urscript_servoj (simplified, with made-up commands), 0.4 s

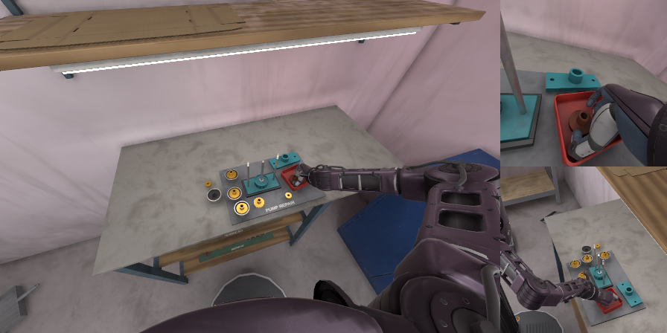R joints 73 60 -116 100 12 -33 124, 510 -250 926, 14 36 -92, 92 -38 0, 31, tips 14 10 91, 13 69 92, 5 38 53, -9 37 47, -19 35 42. Torso joints 807. Base. Head -7 52. Camera 126 -12 1522, 62 -7 -78, -12 -99 0
servoj([1.2724, 1.0436, -2.0257, 1.7369, 0.2155, -0.5734, 2.1668])
rq_move(158)
set_thumb([0.014, 0.010, 0.091])
set_index([0.013, 0.069, 0.092])
set_middle([0.005, 0.038, 0.053])
set_ring([-0.009, 0.037, 0.047])
set_little([-0.019, 0.035, 0.042])
set_torso([0.807])
set_base([0.000, 0.000, 0.0000])
set_head([-0.1219, 0.9005])

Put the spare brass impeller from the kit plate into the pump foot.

servoj([1.4345, 1.0972, -2.0965, 1.8471, 0.3494, -0.6132, 2.0750])
rq_move(161)
set_thumb([0.013, 0.010, 0.091])
set_index([0.012, 0.069, 0.092])
set_middle([0.005, 0.036, 0.062])
set_ring([-0.008, 0.033, 0.053])
set_little([-0.018, 0.032, 0.048])
set_base([0.000, 0.000, -0.0002])
